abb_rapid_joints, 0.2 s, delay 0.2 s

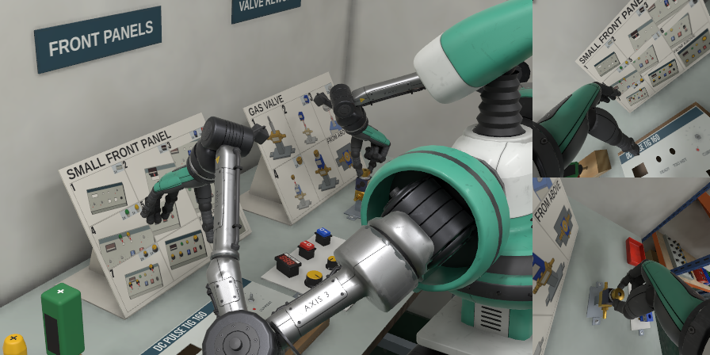R joints 120 54 -127 97 -99 102 -35, 479 -382 115, -2 0 -100, -30 -95 0, 9, tips 13 30 124, 16 64 125, 6 45 63, -10 43 56, -22 42 51. L joints 39 51 -12 129 48 -101 37, 468 250 210, 0 0 -100, -100 0 0, 96, tips 15 12 123, 21 -106 124, 4 -106 125, -13 -107 122, -28 -104 102. Torso joints 237. Base. Camera -283 1006 779, 56 -72 -41, -78 -62 4
T_ROB_R: MoveAbsJ [120.2,53.5,-126.9,96.5,-98.8,101.9,-34.8], vmax, fine, tool0;
T_ROB_R: g_MoveTo 9.3;
T_ROB_R: Set_thumb [13.3,29.7,123.7];
T_ROB_R: Set_index [15.8,63.6,125.3];
T_ROB_R: Set_middle [6.5,44.6,63.1];
T_ROB_R: Set_ring [-10.5,43.1,55.6];
T_ROB_R: Set_little [-22.1,42.1,50.9];
T_ROB_L: MoveAbsJ [38.7,50.6,-12.5,128.7,47.9,-100.9,36.9], vmax, fine, tool0;
T_ROB_L: g_MoveTo 96.0;
T_ROB_L: Set_thumb [15.0,12.0,123.1];
T_ROB_L: Set_index [21.1,-105.7,124.2];
T_ROB_L: Set_middle [4.0,-106.2,125.3];
T_ROB_L: Set_ring [-12.6,-106.9,121.5];
T_ROB_L: Set_little [-28.2,-104.4,102.2];
Set_torso [237.3];
Set_base [0.0,0.0,0.0];

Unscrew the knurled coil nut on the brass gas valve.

T_ROB_R: MoveAbsJ [123.5,72.5,-125.8,116.6,-124.6,84.8,-75.6], vmax, fine, tool0;
T_ROB_R: g_MoveTo 0.0;
T_ROB_R: Set_thumb [17.0,48.9,117.7];
T_ROB_R: Set_index [19.0,42.6,117.8];
T_ROB_R: Set_middle [6.4,44.6,63.1];
T_ROB_R: Set_ring [-10.6,42.8,55.6];
T_ROB_R: Set_little [-21.6,41.6,51.3];
T_ROB_L: MoveAbsJ [39.3,50.6,-12.6,128.6,48.2,-101.1,36.9], vmax, fine, tool0;
Set_torso [235.2];
Set_base [0.1,0.1,0.0];
